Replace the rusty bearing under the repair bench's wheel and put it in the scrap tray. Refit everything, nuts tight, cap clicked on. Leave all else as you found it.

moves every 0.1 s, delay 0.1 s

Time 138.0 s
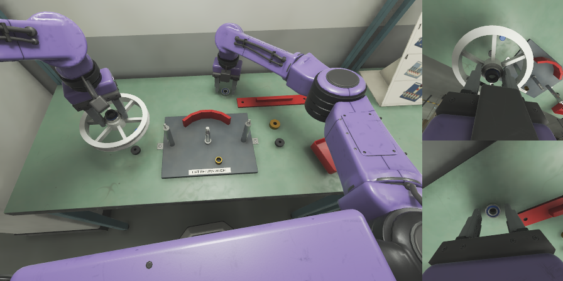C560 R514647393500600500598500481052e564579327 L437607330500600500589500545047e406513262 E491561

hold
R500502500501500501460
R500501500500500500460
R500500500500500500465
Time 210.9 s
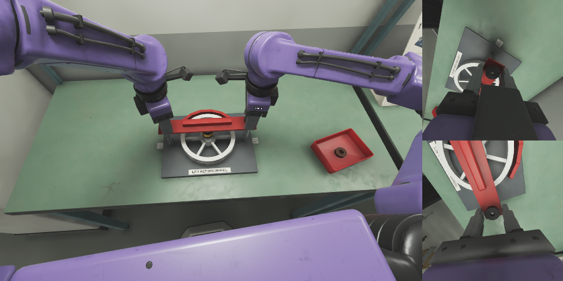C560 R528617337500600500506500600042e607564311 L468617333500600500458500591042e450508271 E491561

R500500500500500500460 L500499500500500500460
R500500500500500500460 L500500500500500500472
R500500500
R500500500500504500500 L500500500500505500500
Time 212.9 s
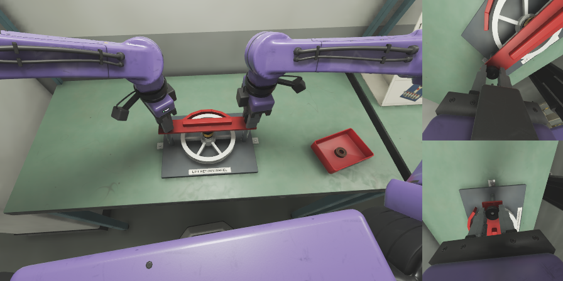C560 R528617337500600500496500400028e604544308 L468617333500600500544500410028e407530284 E491561

R500500500500579500500 L501500500500579500500
R500500500500578500500 L501500500499579500500e483530508
R500500500500579500500 L501500500499578500500
R500500500500579500500e489476493 L501500500499578500500e487530507
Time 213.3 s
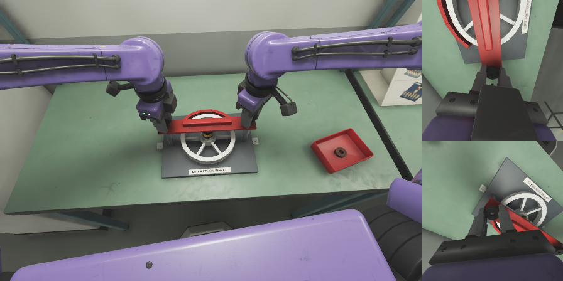C560 R528618337500600500427500432028e602539306 L468618333500600500467500406028e402537286 E491561

R500500500500579500500 L501500500499578500500
R500500500500578500500e485474491 L501500500500579500500
R500500500500578500500 L501500500500579500500
R500500500500574500513e481473489 L501500500500575500514e493527504
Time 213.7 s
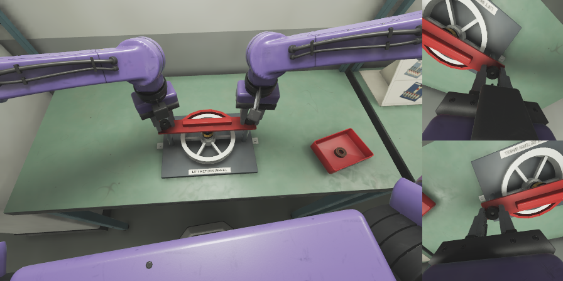C560 R528618337500600500404500526028e596528303 L468618333500600500403500477028e398549289 E491561

R500500500500554500500 L500500500500554500500
R500500500500530500500
hold
R501500500501499500500 L501500499500499500500
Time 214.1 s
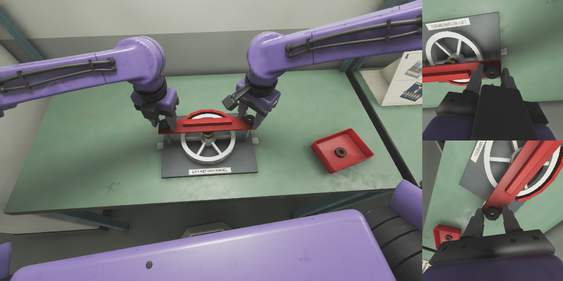C560 R528618337500600500426500568041e592523301 L468618333500600500403500524042e396553289 E491561

R500499500501475500500e509510504 L501500499500476500500
R500499500500451500500 L501500499500451500500
R500500500500432500500e520527511 L500500500499432500500e507477497
R501500500500425500500 L501500500500424500500
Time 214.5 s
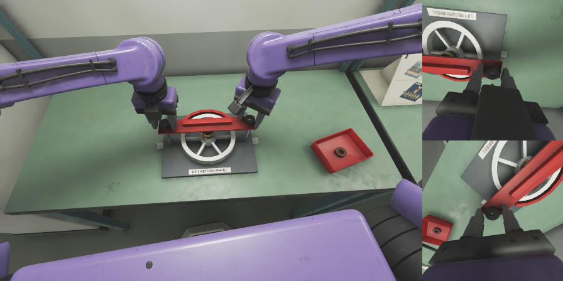C560 R528618337500600500409500541041e594525302 L468618333500600500400500492042e397551289 E491561

R501500500500422500500e519530510 L500500500500422500500e509475496
R500500500500422500500 L500500500500422500500
R500500500500422500500e514528508 L499499500500422500500
R500500500500422500500 L499499500500421500500
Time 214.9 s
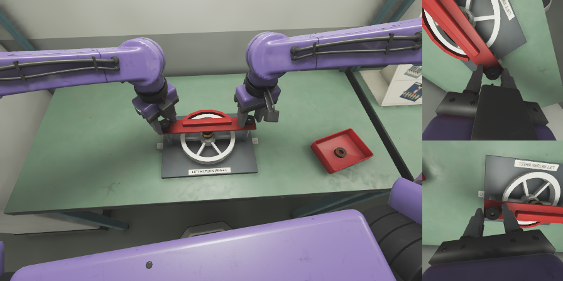C560 R528618337500600500416500445041e601537306 L468618333500600500452500412042e401540287 E491561

R500500500500421500500e510525506 L500499500500421500500e516472493
R500500500500421500500 L500499500500421500500
R500500500501422500500 L500500500500422500500e519473492
R500500500501422500500 L500500500500422500500
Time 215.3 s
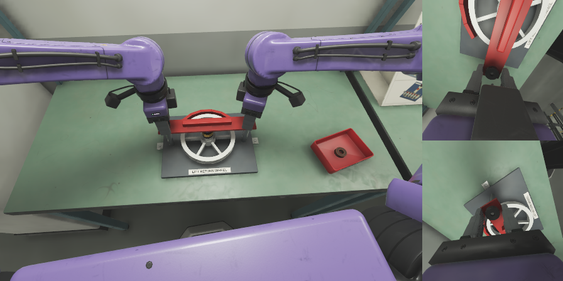C560 R528618337500600500491500400041e604544308 L468618333500600500539500408042e407530285 E491561

R500500500500422500500e507521504 L500500500500422500500e524472491
R500500500500421500500 L500499500500421500500
R500500500500421500500 L500499500500421500500
R500500500500421500500e504519503 L500499500500421500500e532474488
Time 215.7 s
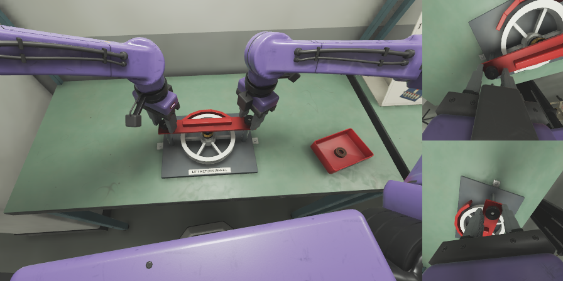C560 R528618337500600500572500431041e606550309 L468618333500600500596500474042e416521282 E491561

R500500500501422500500 L499500500500422500500
R500500500500422500500 L499500500500422500500
R500500500500422500500e503518502 L499500500501422500500e538481486
R500500500500421500500 L500499500501422500500
